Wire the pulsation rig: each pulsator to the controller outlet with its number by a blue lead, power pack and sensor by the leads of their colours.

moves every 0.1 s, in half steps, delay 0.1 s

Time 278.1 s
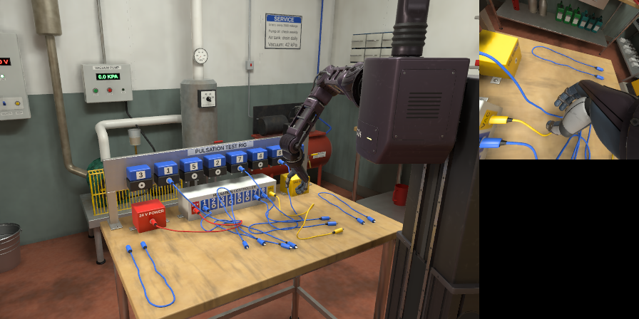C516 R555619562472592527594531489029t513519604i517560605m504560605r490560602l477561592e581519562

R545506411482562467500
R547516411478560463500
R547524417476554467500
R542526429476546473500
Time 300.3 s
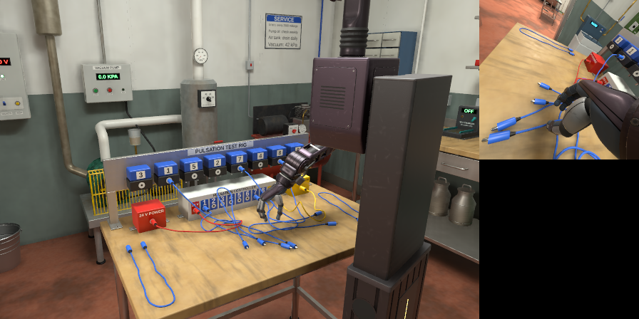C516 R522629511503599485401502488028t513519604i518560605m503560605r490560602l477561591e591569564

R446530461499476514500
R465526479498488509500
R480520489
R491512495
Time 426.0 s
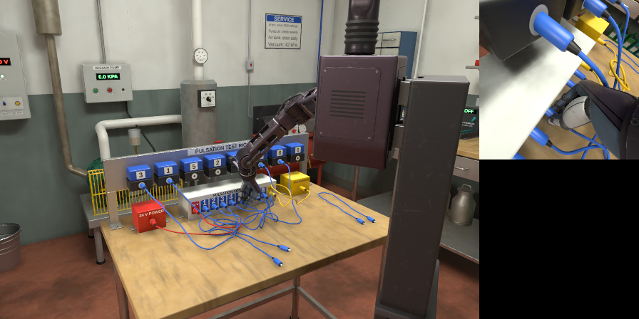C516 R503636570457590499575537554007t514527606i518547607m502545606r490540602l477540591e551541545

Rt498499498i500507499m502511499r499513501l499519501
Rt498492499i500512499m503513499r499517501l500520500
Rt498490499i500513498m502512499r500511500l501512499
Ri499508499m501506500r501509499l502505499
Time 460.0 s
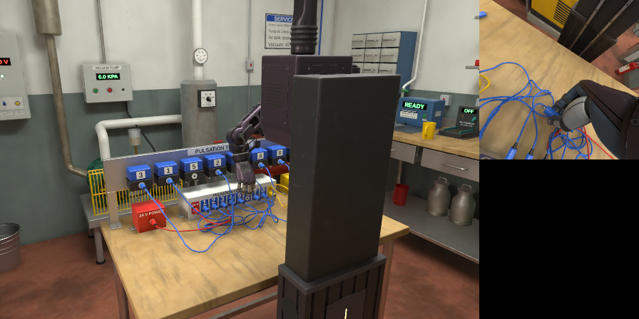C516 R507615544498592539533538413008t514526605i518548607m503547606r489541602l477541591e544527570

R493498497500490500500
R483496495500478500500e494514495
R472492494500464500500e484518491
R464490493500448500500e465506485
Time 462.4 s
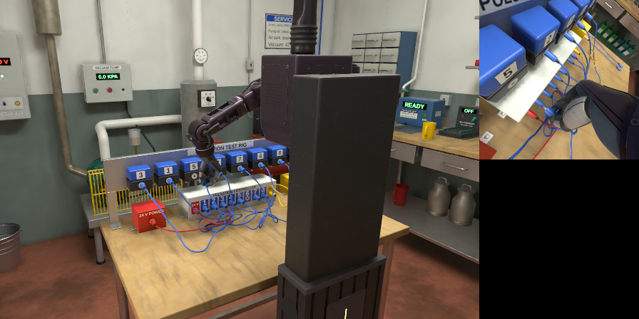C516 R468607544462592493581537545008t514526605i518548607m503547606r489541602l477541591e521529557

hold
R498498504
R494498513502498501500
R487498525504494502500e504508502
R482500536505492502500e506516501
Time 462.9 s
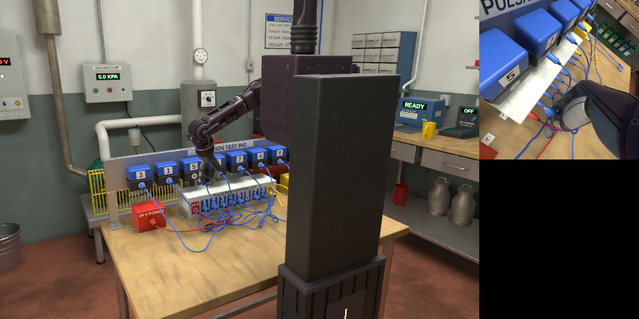C516 R467607547461592493580537547008t514526605i518548607m503547606r489541602l477541591e521530557

R481500542505492502500e508516501
R481500542505494504500e502508501
R483498534505494504500e502508501
R486496527e503510499
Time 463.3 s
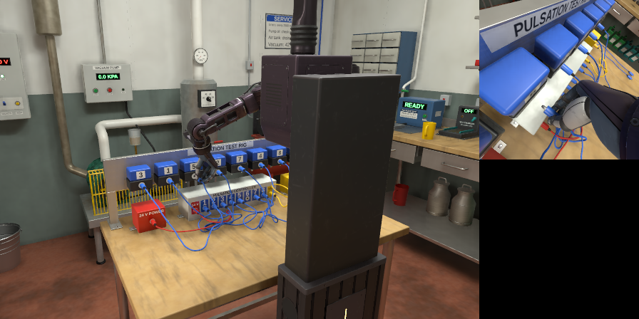C516 R463607556460591494577537552008t514526605i518548607m503547606r489541602l477541591e522532557

R489498519502498501500
R492500514
R495500506502500501500
R497498503
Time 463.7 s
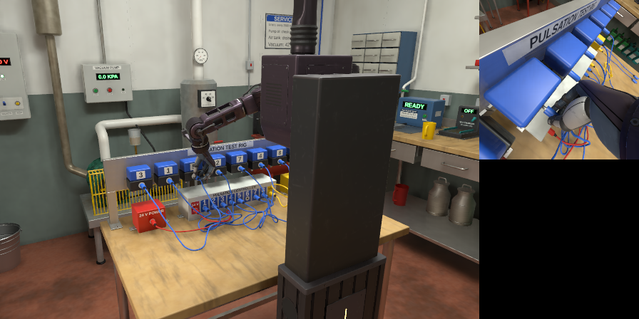C516 R461607559459591494576537553008t514526605i518548607m503547606r489541602l477541591e522533556

R498498504
hold
hold
hold
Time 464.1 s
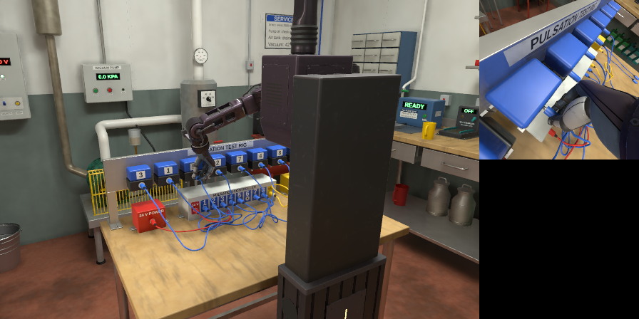C516 R461607559459591494576537554008t513526605i518548607m503547606r489541602l477541591e522533556

Rt503532485i498479491m501491496r501496499l500499500
R497500503t505541477i498473487m501489494r501495498
R496500505m501488494
R496498505t505541476r502494497
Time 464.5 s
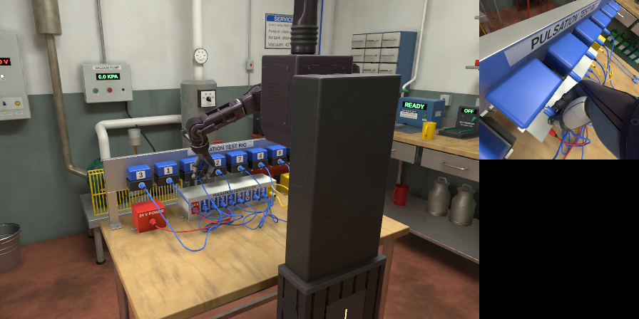C516 R461607559459591494576537553007t514527605i518547607m505547605r489541602l477540591e522533556

R492498508
R491498511
R490498513
R487498514
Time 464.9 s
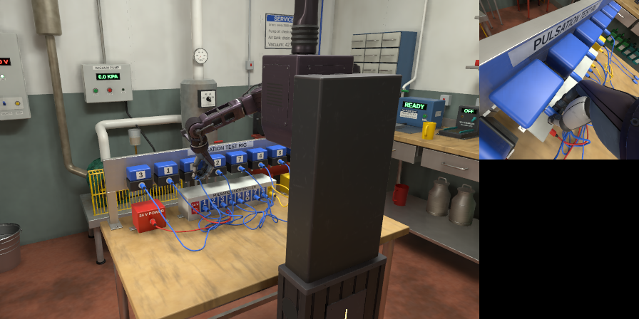C516 R460607560460591494576537553007t514527605i517548607m506546605r490540602l477540591e521534555

R486498516
R486498516
Rt505541476i498472486r501496498
R489500515
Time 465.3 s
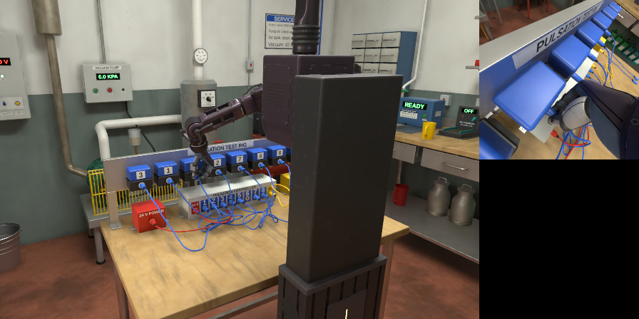C516 R460606560460591494576537553007t514527605i517548607m506547606r490540602l477540591e520534555

R490500517
R491500516
R493500510
R499500502
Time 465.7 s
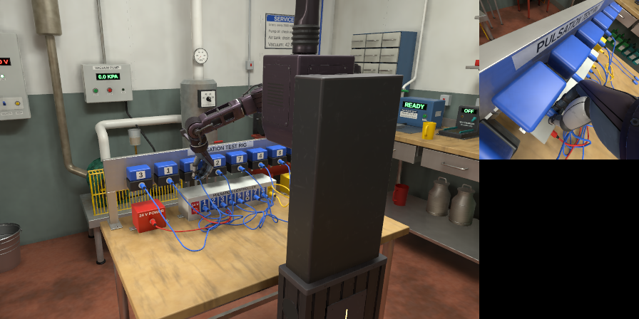C516 R460607561460591494576537554007t513527605i518547607m506547606r490541602l477540591e521534555

R502500496
R506498492
R506498492
hold
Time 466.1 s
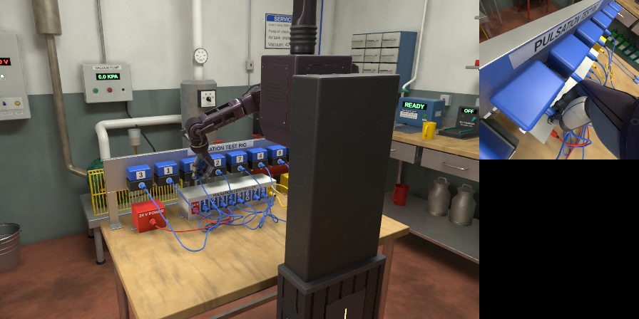C516 R460607560459591495576537554007t515527605i518547607m506547606r490541602l477540591e522533556

hold
R502498496
hold
hold
hold
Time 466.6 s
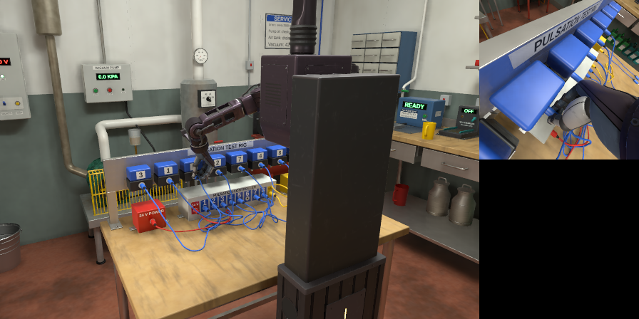C516 R460607560459591495576537554007t515527605i518547607m506547606r490541602l477540591e522533556

Rt504541477
Rt502534483i498479490m498491495r500500499l499503501
Rt499514495i499495497m497502498r499509500l498511502
Rt498496499i500511500m498511500r499517500l499520501
Rt498491500i500512499m499512500r499514500l500516500
Rt498490500i500512498m499510500r500510500l501509499
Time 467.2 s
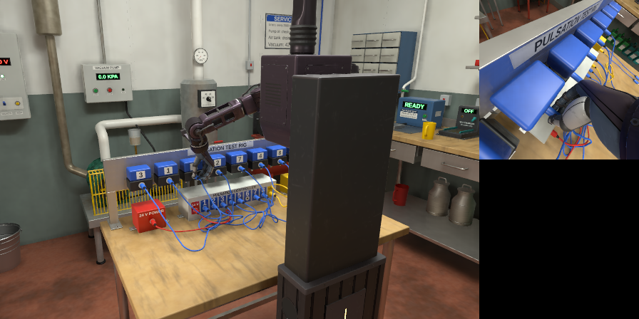C516 R460607560459591495576537553014t514526604i518553607m504553605r489552602l475555593e522533556

Rt499493500i500505499m500505500r500505500l501505499
Rt500498500m500501500
Ri500499500
R502496495t500501500
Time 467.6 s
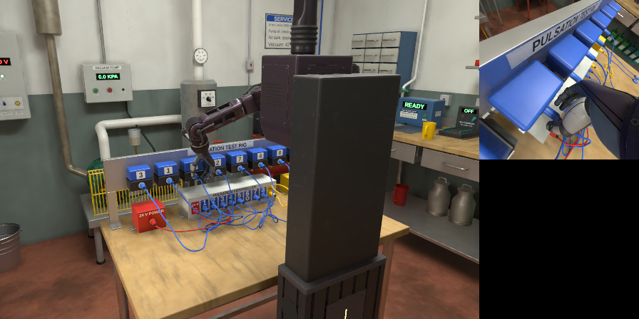C516 R461607560459591495576537553030t513518605i518561605m504560605r489560602l477562592e522533556

R506494492
R512486488
R520476485e509472515
R533472475500506500500e513458519
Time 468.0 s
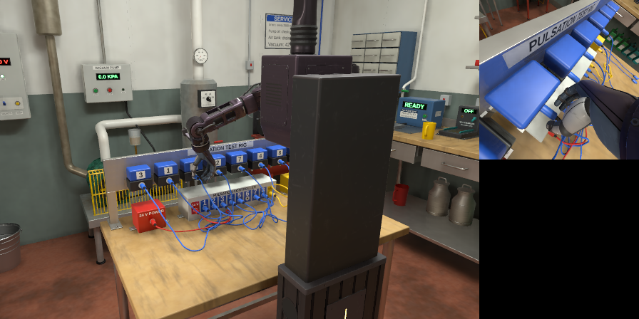C516 R462605558459591495576537553028t513519605i518560605m504560605r489560602l477562592e523530558

R549472465501514498500e513452519
R570482461502528496500e512454516
R588496465501544494500e513454515
R604510474500558491500e507448510
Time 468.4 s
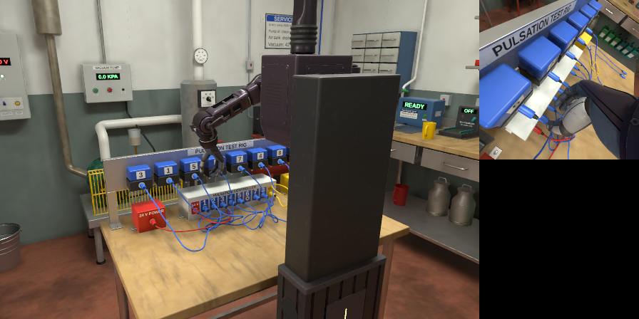C516 R474600552460592502583536542028t513519605i518560605m504560605r489560602l477562592e527520562

R610518483500568489500e516464514
R613522491499576488500e534490522
R615524492499576488500
R617524493497576488500
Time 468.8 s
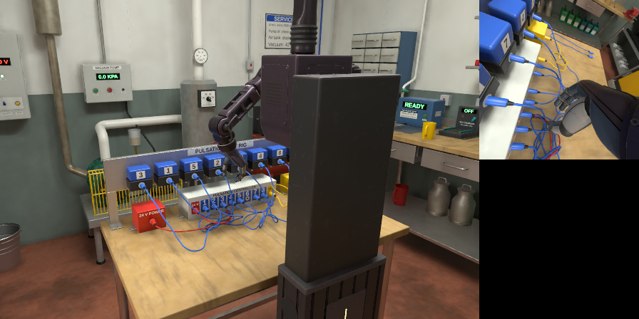C516 R498604550471594519595530496028t513519605i518560605m504560605r489560602l477562592e533516566

R614524494496576489500
R614524494493576490500
R613524493492574492500
R613522493492574492500e619528522
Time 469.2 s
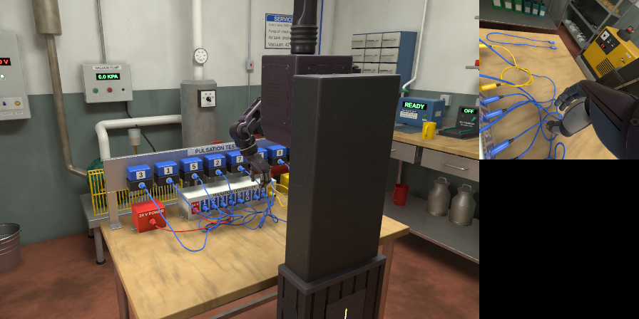C516 R523609549491596526581522446028t513519605i518560605m504560605r489560602l477562592e552521574

R613522493492574494500e638530513
R614524496491574496500e656532499
R611524497491574496500e664532481
R611522497490574498500e665532459
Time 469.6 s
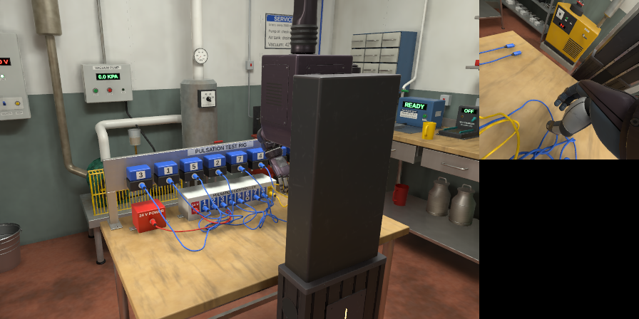C516 R548614549508598520541515410028t513519605i518560605m504560605r489560602l477562592e584527574

R614522496490574498500e661520443
R615522497491574500500e651508427
R615524497492574503500
R615524498492574503500
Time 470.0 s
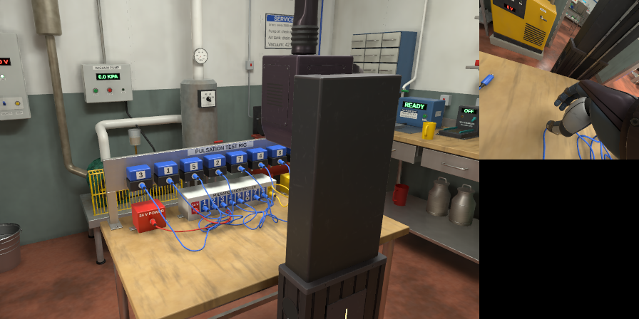C516 R572619548515599506488508401028t513519605i518560605m504560605r489560602l477562592e616530560

R616524499492574503500
R615522498493574506500
R615522497493574506500
R614524496495572506500
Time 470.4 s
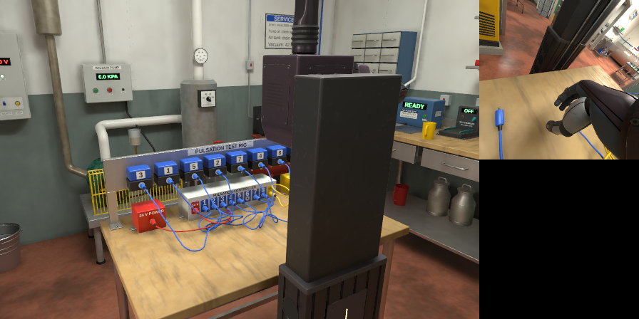C516 R597624547511599492437501422028t513519605i518560605m504560605r489560602l477562592e632526545

R607524495497568507500
R589528498497560507500
R561530496499548506500
R528532497500532504500
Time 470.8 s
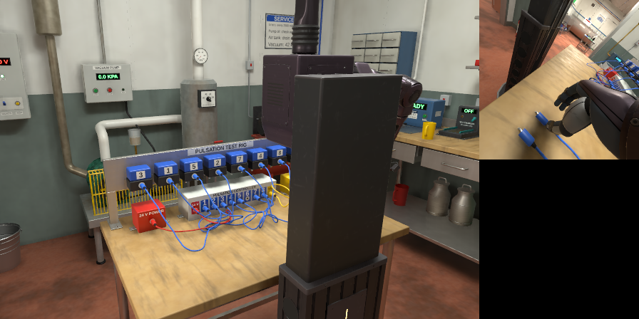C516 R618630546501599486409495458028t513519605i518560605m504560605r489560602l477562592e634528541

R506528496502518501500
R493518497
R491510496500502500500
hold
